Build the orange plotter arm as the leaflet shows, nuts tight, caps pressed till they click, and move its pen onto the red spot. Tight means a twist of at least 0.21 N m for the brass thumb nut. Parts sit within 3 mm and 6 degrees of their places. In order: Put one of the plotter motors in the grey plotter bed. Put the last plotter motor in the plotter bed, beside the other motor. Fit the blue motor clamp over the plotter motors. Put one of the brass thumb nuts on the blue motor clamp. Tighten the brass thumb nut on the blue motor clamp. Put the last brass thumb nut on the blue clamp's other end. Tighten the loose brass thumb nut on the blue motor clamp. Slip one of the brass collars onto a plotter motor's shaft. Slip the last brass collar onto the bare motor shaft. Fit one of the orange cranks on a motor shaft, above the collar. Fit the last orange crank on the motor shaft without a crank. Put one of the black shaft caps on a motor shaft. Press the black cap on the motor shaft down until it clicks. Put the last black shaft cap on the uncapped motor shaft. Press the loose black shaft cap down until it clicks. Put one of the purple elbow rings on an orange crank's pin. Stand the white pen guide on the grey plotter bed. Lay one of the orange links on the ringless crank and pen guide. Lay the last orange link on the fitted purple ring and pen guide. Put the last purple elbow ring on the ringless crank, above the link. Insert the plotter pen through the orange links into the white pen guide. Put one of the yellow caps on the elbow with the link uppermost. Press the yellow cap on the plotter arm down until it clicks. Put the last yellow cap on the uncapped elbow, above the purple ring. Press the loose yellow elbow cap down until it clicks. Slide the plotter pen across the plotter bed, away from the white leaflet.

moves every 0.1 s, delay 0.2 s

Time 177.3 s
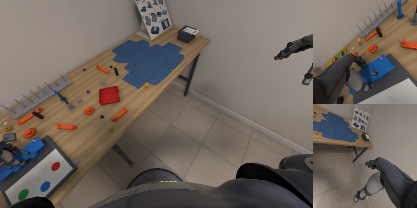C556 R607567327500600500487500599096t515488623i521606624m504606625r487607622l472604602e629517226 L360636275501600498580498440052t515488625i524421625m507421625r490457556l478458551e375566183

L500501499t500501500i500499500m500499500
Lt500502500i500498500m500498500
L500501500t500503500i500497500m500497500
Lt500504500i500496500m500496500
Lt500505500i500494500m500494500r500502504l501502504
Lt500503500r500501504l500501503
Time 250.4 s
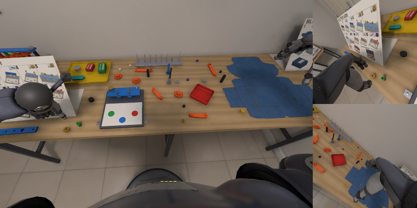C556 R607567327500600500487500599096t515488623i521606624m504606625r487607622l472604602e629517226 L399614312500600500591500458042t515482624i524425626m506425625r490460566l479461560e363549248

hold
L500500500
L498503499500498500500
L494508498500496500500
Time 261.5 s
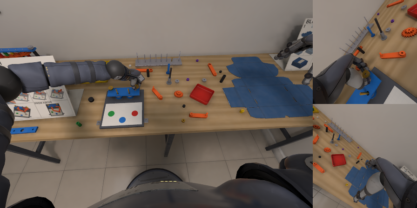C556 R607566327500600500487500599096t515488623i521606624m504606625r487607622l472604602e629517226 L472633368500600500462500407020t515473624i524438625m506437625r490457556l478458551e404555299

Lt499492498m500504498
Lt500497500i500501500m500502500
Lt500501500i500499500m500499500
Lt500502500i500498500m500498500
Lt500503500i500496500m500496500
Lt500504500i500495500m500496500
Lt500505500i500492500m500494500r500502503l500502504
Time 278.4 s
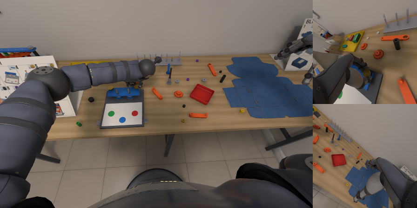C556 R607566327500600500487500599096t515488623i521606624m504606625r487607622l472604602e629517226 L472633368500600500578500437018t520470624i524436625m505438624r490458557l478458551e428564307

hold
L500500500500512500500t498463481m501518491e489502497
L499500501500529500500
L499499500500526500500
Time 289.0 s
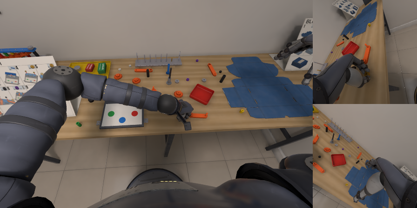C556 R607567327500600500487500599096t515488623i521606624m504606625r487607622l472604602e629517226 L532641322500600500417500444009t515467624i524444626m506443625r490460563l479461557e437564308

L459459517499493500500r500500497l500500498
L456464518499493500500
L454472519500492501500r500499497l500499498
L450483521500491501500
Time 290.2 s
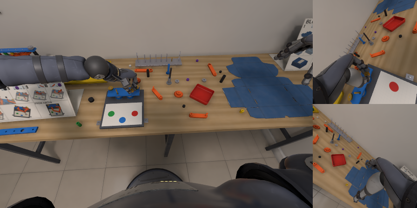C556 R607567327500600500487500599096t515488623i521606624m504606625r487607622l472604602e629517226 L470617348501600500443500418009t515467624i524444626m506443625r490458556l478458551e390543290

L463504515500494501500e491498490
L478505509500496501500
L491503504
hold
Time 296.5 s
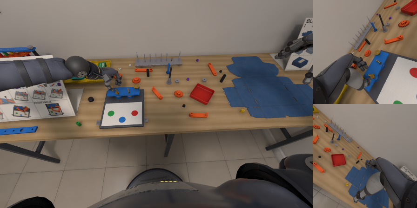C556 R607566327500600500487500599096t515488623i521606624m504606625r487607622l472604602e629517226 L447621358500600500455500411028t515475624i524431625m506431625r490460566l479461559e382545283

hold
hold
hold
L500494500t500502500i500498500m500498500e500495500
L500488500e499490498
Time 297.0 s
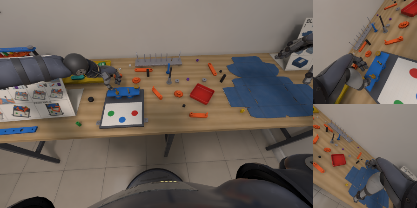C556 R607566327500600500487500599096t515488623i521606624m504606625r487607622l472604602e629517226 L447619358500600499455500411028t515475624i524431625m506431625r490460566l479461559e382544282

L500485500
L500487499
L500492500
hold
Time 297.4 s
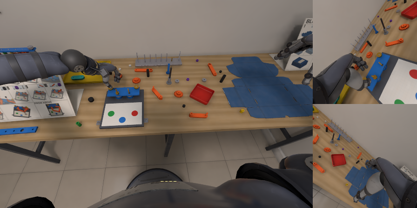C556 R607566327500600500487500599096t515488623i521606624m504606625r487607622l472604602e629517226 L447615358500600500455500411032t515477624i524430625m506429625r490460566l479461559e382541282

L500501500
hold
hold
hold
B500500502
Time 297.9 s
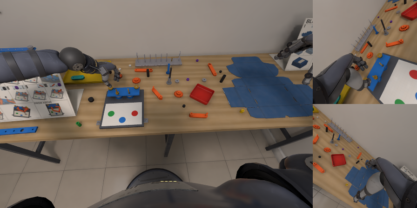C556 R607566327500600500487500599096t515488623i521606624m504606625r487607622l472604602e629517226 L447614358500600499455500411032t515477624i524430625m506429625r490460566l479461559e382541282

B500500507
B500500516
B500500525
L498500500 B500500533
B500500539
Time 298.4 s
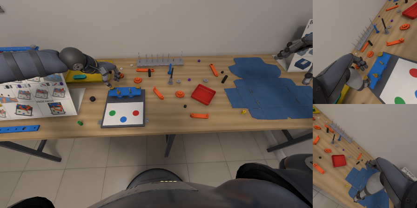C556 R607566327500600500487500599096t515488623i521606624m504606625r487607622l472604602e629517226 L447614358500600499455499411032t515477624i524430625m506429625r490460566l479461559e382541282

R498500501 B500500546
B500500553
B500500559
L499500499 B500500564
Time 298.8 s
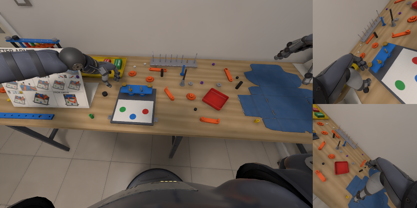C556 R607566327500600500487500599096t515488623i521606624m504606625r487607622l472604602e629517228 L446614358500600499455499411032t515477624i524429625m506429625r490460566l479461559e381541279

B500500569
B500500573
L499500500 B500500576
B500500579
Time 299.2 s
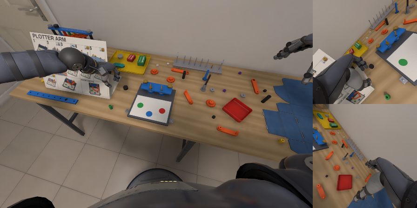C556 R607567328500600500487500599096t515488623i521606624m504606625r487607622l472604602e629517226 L446614357500600499455499411032t515477624i524429625m506429625r490460566l479461559e382541281

R499499500 B500500580
R499499500 B500500581
B500500581
B500500580
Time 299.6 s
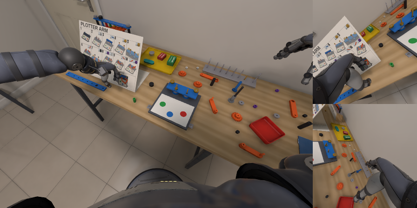C556 R607566328500600500487500599096t515488623i521606624m504606625r487607622l472604602e629517226 L446614357500600499455499411032t515477624i524429625m506429625r490460566l479461559e382541281

B500500577
B500500575
B500500572
B500500568
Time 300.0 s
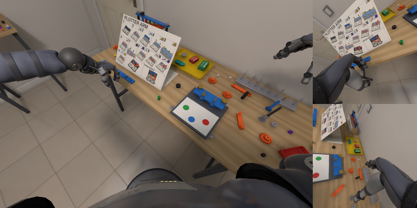C556 R607566328500600500487500599096t515488623i521606624m504606625r487607622l472604602e629517226 L446614357500600499455500411032t515477624i524429625m506429625r490460566l479461559e382541281

B500500562
R501500499 B500500556
B500500550
L501499500 B500500544
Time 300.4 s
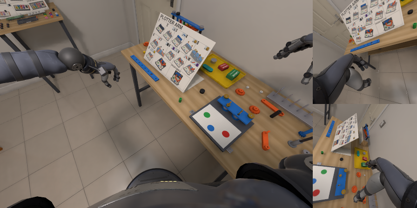C556 R607566328500600500487500599096t515488623i521606624m504606625r487607622l472604602e629517226 L446614357500600499455500411032t515477624i524430625m506429625r490460566l479461559e382541281

B500500537
L501500500 B500500529
R501500499 L501500500 B500500521
B500500513
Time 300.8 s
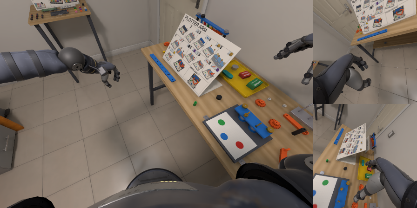C556 R607566328500600500487500599096t515488623i521606624m504606625r487607622l472604602e629517226 L446614357500600499455500411032t515477624i524430625m506429625r490460566l479461559e382541281

R501500499 L502500500
B504500500
B510500499
B517500500
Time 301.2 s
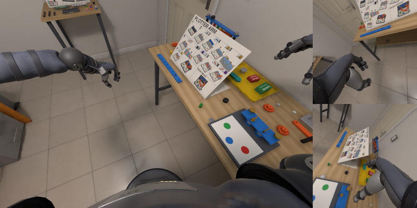C556 R607566327500600500487500599096t515488623i521606624m504606625r487607622l472604602e629517226 L447614358500600499455500411032t515477624i524430625m506429625r490460566l479461559e382541282

B523500500
L499501502 B530500500
B536500500
B542500501
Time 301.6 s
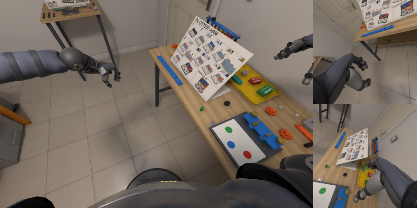C556 R607566327500600500487500599096t515488623i521606624m504606625r487607622l472604602e629517228 L447614358500600500455500411032t515477624i524430625m506429625r490460566l479461559e382541284

B548500501
B553500501
B557500501
B560500501
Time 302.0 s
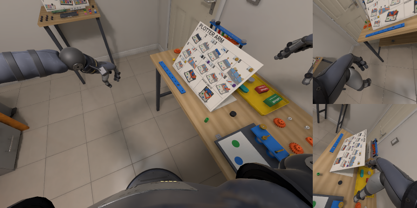C556 R607566328500600500487500599096t515488623i521606624m504606625r487607622l472604602e629517226 L447614358500600500455500411032t515477624i524430625m506429625r490460566l479461559e382541282

B564500501
B567500501
B569500501
B570500501
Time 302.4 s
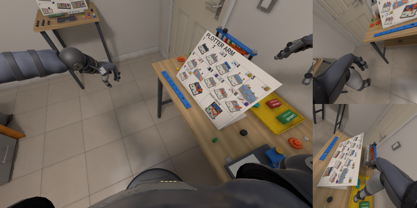C556 R607566327500600500487500599096t515488623i521606624m504606625r487607622l472604602e629517226 L447614358500600500455500411032t515477624i524430625m506429625r490460566l479461559e382541282

B570500501
B570500501
B570500501
B569500501
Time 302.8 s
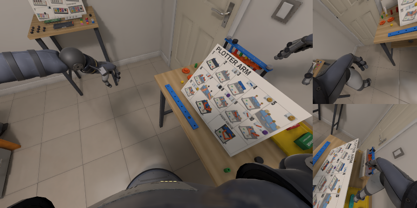C556 R607566327500600500487500599096t515488623i521606624m504606625r487607622l472604602e629517225 L447614357500600499455499411032t515477624i524429625m506429625r490460566l479461559e382541282

B566500501
B563500501
B560500501
B556500501
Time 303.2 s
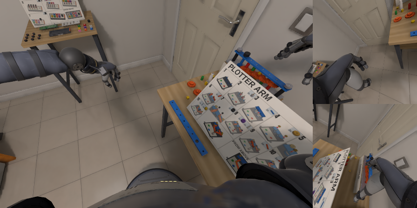C556 R607566327500600500487500599096t515488623i521606624m504606625r487607622l472604602e629517225 L447614357500600499455499411032t515477624i524430625m506429625r490460566l479461559e382541281

B552500500
B547500500
B541500500
B535500501
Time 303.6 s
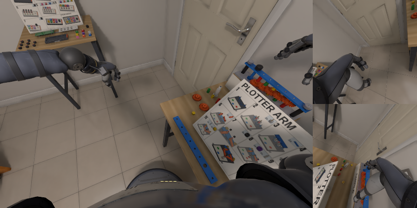C556 R607566327500600500487500599096t515488623i521606624m504606625r487607622l472604602e629517225 L447614357500600499455499411032t515477624i524430625m506429625r490460566l479461559e382541281

B529500501
B523500500
B516500500
B509500500
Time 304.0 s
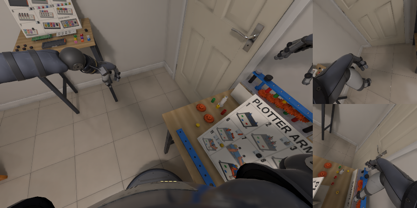C556 R607566327500600500487500599096t515488623i521606624m504606625r487607622l472604602e629517225 L447614357500600499455499411032t515477624i524430625m506429625r490460566l479461559e382541281

B503500499
B500500493
B499500484
B499500474
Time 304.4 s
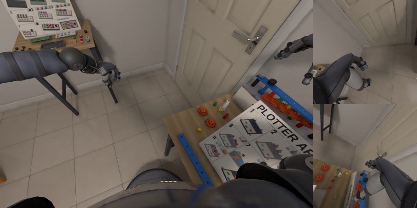C556 R607567327500600500487500599096t515488623i521606624m504606625r487607622l472604602e629517225 L447614357500600499455499411032t515477624i524430625m506429625r490460566l479461559e382541281

R502500500 L501500501 B500500466
B500500458
R501500499 L501500500 B500500450
B500500443
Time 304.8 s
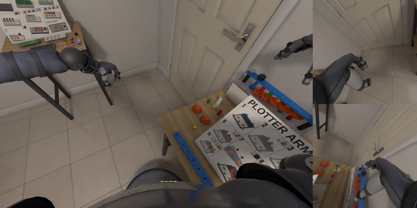C556 R607566327500600500487500599096t515488623i521606624m504606625r487607622l472604602e629517225 L447614358500600499455500411032t515477624i524430625m506429625r490460566l479461559e382541282

L501500500 B500500438
B500500433
L501500500 B500500428
R501500499 B500500424
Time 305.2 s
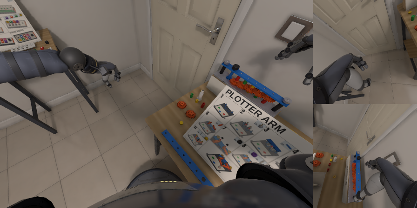C556 R607566327500600500487500599096t515488623i521606624m504606625r487607622l472604602e629517225 L447614358500600499455500411032t515477624i524430625m506429625r490460566l479461559e382541282

B500500422
B500500421
B500500420
B500500421
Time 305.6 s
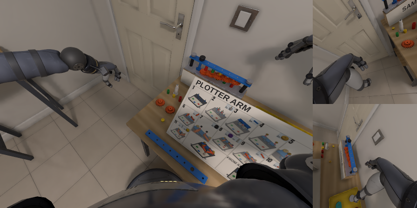C556 R608566327500600500487500599096t515488623i521606624m504606625r487607622l472604602e629517225 L447614358500600499455499411032t515477624i524430625m506429625r490460566l479461559e382541282

B500500423
B500500426
B500500429
B500500434
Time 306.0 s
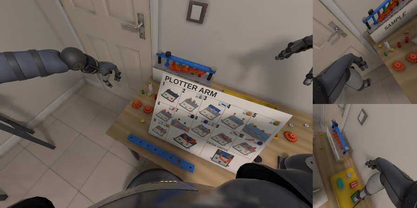C556 R608566327500600500487500599096t515488623i521606624m504606625r487607622l472604602e629517225 L447614358500600499455499411032t515477624i524430625m506429625r490460566l479461559e382541282

R499500500 B500500440
B500500447
B500500455
R499499500 B500500463
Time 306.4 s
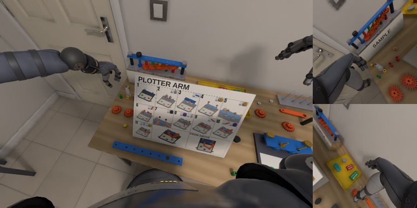C556 R608566327500600500487500599096t515488623i521606624m504606625r487607622l472604602e629517222 L447614358500600499455499411032t515477624i524429625m506429625r490460566l479461559e384541285

L499500500 B500500471
R499500501 L498500500 B500500479
R499500501 B500500488
R498500501 L498500499
